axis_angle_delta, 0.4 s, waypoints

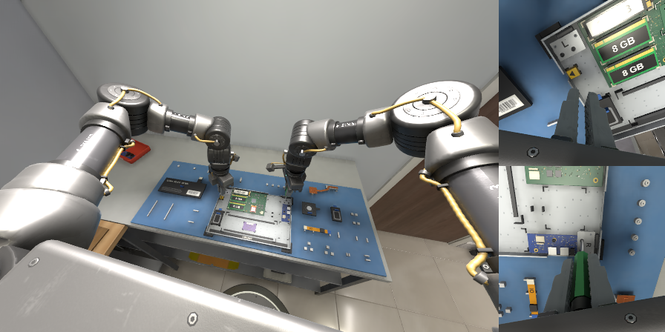R 534 -43 116, 0 0 -100, 95 31 0, 16. L 481 228 99, -8 7 -99, -62 -79 0, 9. Base. Head 14 48. Camera 127 19 691, 65 16 -74, 24 -97 0

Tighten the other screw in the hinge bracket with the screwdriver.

right position: 0.0 0.0 -0.2; rotation: 0.02 0.00 -1.00 13.7; gripper: 0.0
left position: 0.0 0.0 0.0; gripper: 1.0
head: -0.1 0.0
